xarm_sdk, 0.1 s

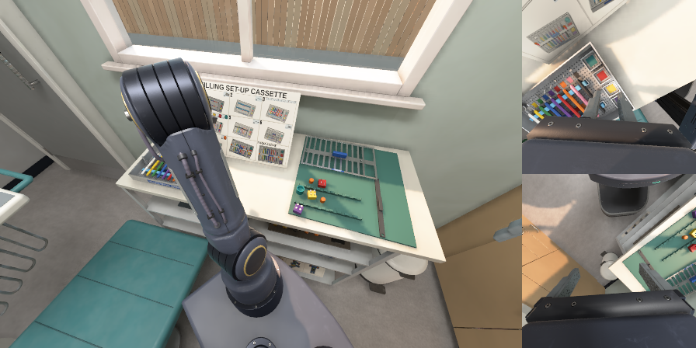R 413 -167 309, 0 0 -100, 0 100 0, 110. L 137 578 97, 0 0 -100, -2 -100 0, 30. Base. Head 52 52. Camera 18 60 621, 39 49 -78, 78 -62 0
right.set_servo_cartesian([412.7, -167.0, 309.4, -179.9, -0.2, 180.0])
right.set_gripper_position(850)
left.set_servo_cartesian([137.4, 577.6, 97.4, -179.9, 0.0, -1.2])
left.set_gripper_position(235)
base.move(0.0, 0.0, 0.0)
head.move(51.5, 51.6)

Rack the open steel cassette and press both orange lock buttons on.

right.set_servo_cartesian([412.5, -166.8, 309.4, -179.9, -0.1, 180.0])
left.set_servo_cartesian([177.2, 524.7, 96.6, -180.0, 0.1, -21.3])
left.set_gripper_position(282)
